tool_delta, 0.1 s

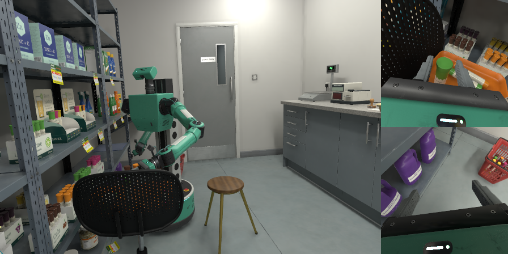R -555 637 2293, -34 56 75, 77 -29 57, 110. L -310 403 1073, -84 26 -48, -50 -1 87, 46. Base. Camera 1170, -1 17 99, 100 5 0

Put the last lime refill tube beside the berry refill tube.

R500500500500500500500 L492500508500500500500 B500500500
